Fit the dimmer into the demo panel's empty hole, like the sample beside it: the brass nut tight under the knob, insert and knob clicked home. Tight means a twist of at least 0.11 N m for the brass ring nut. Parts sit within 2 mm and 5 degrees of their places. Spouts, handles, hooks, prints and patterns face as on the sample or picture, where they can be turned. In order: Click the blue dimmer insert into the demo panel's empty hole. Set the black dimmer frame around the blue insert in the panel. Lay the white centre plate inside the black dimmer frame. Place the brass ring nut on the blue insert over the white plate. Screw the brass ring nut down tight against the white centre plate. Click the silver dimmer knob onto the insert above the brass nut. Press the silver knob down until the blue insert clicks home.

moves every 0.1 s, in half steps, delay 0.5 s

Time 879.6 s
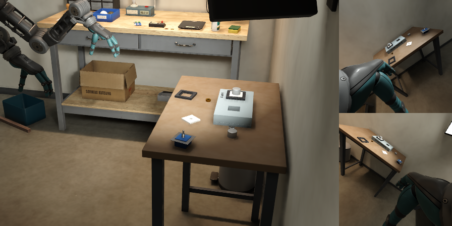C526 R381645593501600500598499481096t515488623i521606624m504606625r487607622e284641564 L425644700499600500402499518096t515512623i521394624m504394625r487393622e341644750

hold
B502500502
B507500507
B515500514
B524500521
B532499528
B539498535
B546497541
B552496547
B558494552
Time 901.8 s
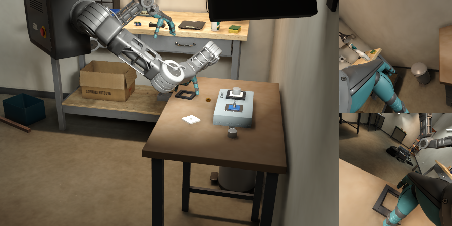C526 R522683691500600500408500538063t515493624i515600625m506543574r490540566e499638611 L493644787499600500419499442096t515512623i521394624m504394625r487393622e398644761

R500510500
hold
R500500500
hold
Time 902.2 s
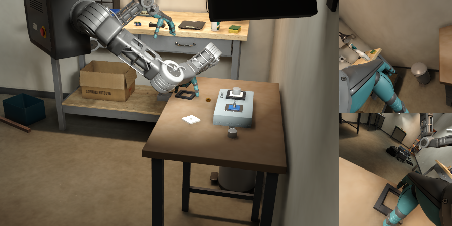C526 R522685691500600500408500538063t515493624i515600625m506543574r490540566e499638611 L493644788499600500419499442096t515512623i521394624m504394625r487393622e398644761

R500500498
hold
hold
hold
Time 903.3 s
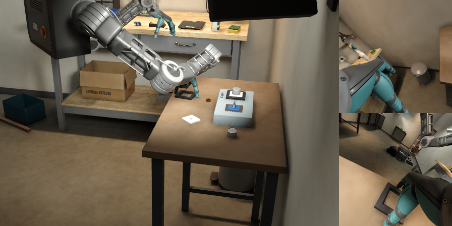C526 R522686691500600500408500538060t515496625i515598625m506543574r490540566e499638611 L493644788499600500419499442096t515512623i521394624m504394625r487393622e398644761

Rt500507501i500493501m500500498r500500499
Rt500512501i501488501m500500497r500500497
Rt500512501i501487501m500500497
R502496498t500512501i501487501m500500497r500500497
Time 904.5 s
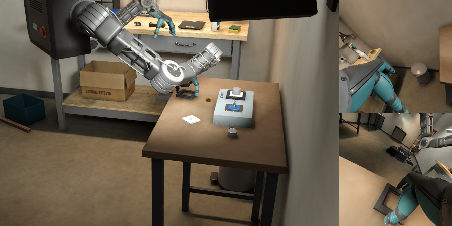C526 R524682688500600500408500538053t515501625i515592626m506544568r490540560e500636608 L492644788499600500419499442096t515512623i521394624m504394625r487393622e398644761

R569464414500488500500e525438468
R569468412500488500500m500501499r500502499e522440474
R571472412498488500500e518444483
R571478410498490500500e517450493
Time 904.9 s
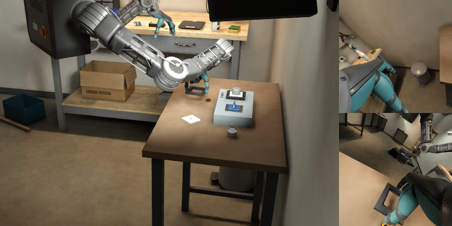C526 R536673673500600500406500534052t515501625i515593626m506544565r490541557e505627600 L492644788499600500419499442096t515512623i521394624m504394625r487393622e398644761

R571488410498490498500e514458500
R567502414500492498500e512470510
R557524426
R542540447
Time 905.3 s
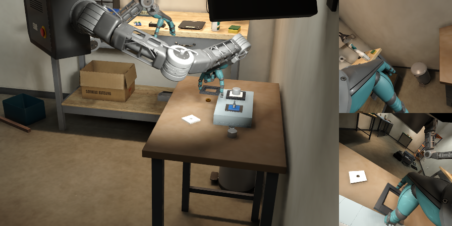C526 R550665655500600501404500527053t515501625i515593626m506544563r490543556e510615595 L492644788499600500419499442096t515512623i521394624m504394625r487393622e398644761

R524542472498498500500
R509532491
R502516500t502512500i500487500
hold
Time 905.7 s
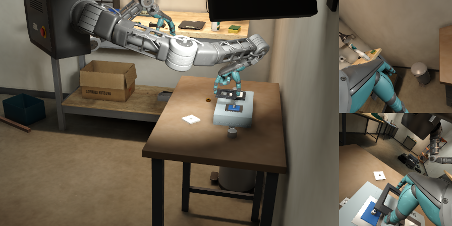C526 R564664638501600500402501521053t515501625i515593626m506545563r490543556e512609597 L493644787499600500419499442096t515512623i521394624m504394625r487393622e398644761

R500500500
hold
hold
R498502502
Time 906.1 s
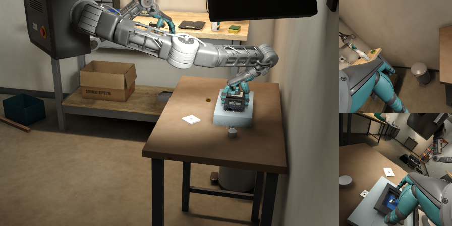C526 R569671632500600500402500520053t515501625i515593626m506545563r490543556e513610601 L492644788499600500419499442096t515512623i521394624m504394625r487393622e398644761

R497504505500498500500t499513501i500488501
R497506505
R496506503
R498506500
R500508500
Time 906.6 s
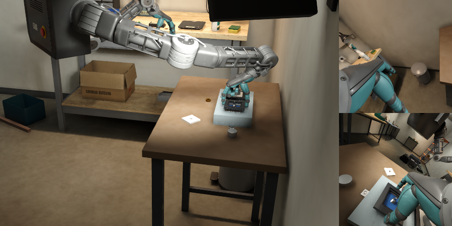C526 R569672632501600500402501520053t517500624i515592625m506545563r490543556e513610601 L493644787499600500419499442096t515512623i521394624m504394625r487393622e398644761

R500510500
R500510502
R500500500
hold
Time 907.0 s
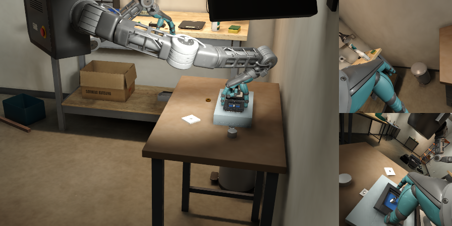C526 R568673633501600500402501519053t516500625i514592625m506545563r490543556e513611601 L493644788499600500419499442096t515512623i521394624m504394625r487393622e398644761

hold
hold
hold
hold
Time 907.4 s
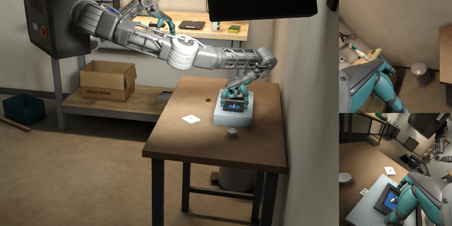C526 R568674633501600500402501519053t516500625i514592625m506545563r490543556e513611602 L493644787499600500419499442096t515512623i521394624m504394625r487393622e398644761

Rt499513501i502488501
R500500500500498500500
R500502500
R500504500
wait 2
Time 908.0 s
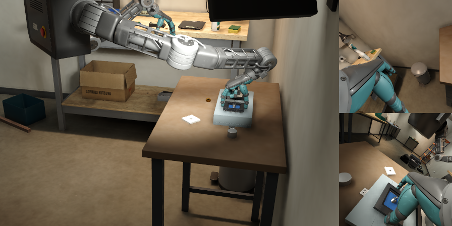C526 R568674633501600500402501519053t516500625i514592625m506545563r490543556e513611602 L493644787499600500419499442096t515512623i521394624m504394625r487393622e398644761

hold
R500504500500502500500
hold
hold
hold
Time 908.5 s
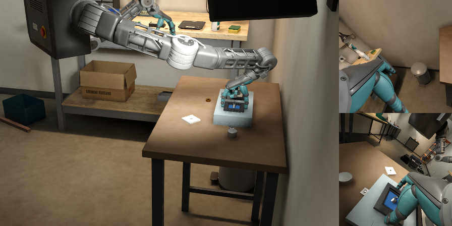C526 R568674633501600500402501518053t515500625i516592626m506545563r490543556e513611602 L493644787499600500419499442096t515512623i521394624m504394625r487393622e398644761

Rt500507500i500494500
Rt500499500i499500500
Rt500498500i500502500
Rt500496500i500504500
Rt500497500i501504500
Ri500503500
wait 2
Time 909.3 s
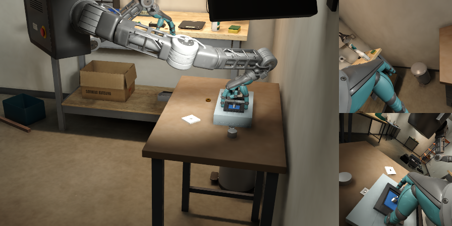C526 R568674633501600500402501519057t515498624i515594625m506545563r490543556e513611602 L493644787499600500419499442096t515512623i521394624m504394625r487393622e398644761

R500496500
R500490500
R500484500i500501500m500500501r500499501
R500480500m500499505r500498505
R500482500m500498507r500497506
Rt500499500m500499507r500498507
R500498500500502500500m500500506r500499505
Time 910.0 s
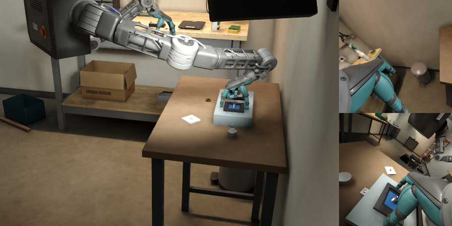C526 R568674633501600500402501519061t515495624i515598625m506545563r490543556e513611602 L493644788499600500419499442096t515512623i521394624m504394625r487393622e398644761

Rr500500504
hold
R498494500t500512500i500488500m500500502
R496484501m500500501
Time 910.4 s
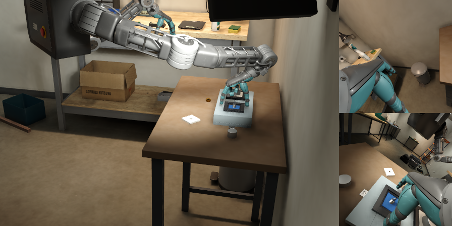C526 R568671633501600500402501519061t515495624i515599625m506543569r490541561e513610600 L493644787499600500419499442096t515512623i521394624m504394625r487393622e398644761

R486472498502494500500t500511500i500489500
R465462495502488500500t500502500i500498500
R436468492500474500500t500507500i500492500m500500498r500500498e484484422
R411484488500456502500t500501500i500499500m500501500r500500501e477482417
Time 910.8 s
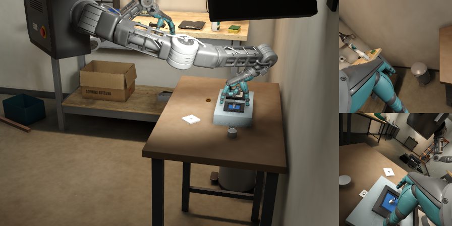C526 R568670633501600500402501520061t515494624i515598625m506543573r490540566e513610600 L493644787499600500419499442096t515512623i521394624m504394625r487393622e398644761

R397506486501440504500t500506500i500495500m500500499r500500499e474488427
R393522489501430504500t499499500i499503500m500500501r500500501
R397536490500428502500
R401546489500430502500i500503500
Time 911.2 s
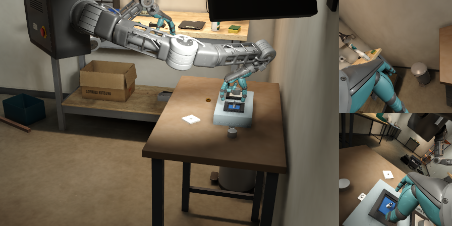C526 R564664632502600500401502514043t516506625i515586626m506543574r490540566e511609590 L493644788499600500419499442096t515512623i521394624m504394625r487393622e398644761

R413552489500444502500t500499500
R428558491500462502500
R451552496500480502500
R473540496500490502500
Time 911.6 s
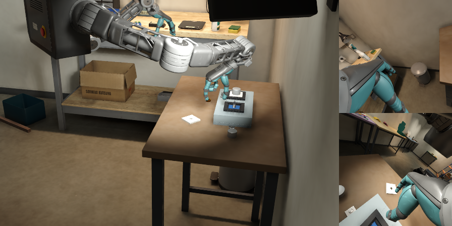C526 R543666630501600500404501472038t515510625i515583626m506543574r490540565e506607576 L493644788499600500419499442096t515512623i521394624m504394625r487393622e398644761

R492524499
hold
R500504500
hold
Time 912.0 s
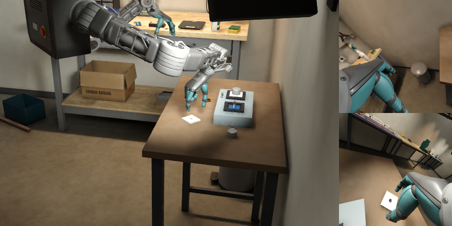C526 R526677628501600500420501440041t515509625i515585626m506543574r490540566e502609572 L492644788499600500419499442096t515512623i521394624m504394625r487393622e398644761

hold
R502502500500502500500
R502504498
R502508498502504500500
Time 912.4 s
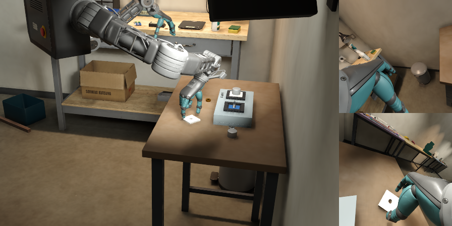C526 R524681627500600500421500438041t515509625i515585626m506543574r490540566e502610572 L493644788499600500419499442096t515512623i521394624m504394625r487393622e398644761

R502510498
R502510498
R502510500500502500500
R500512500
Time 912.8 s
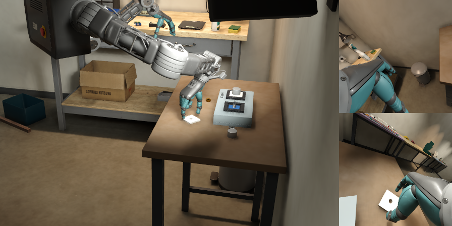C526 R525682627500600500421500439041t515509625i515585626m506543574r490540566e502610572 L493644788499600500419499442096t515512623i521394624m504394625r487393622e398644761

R500512500
R500512500
R500512500
R500500500t500499500
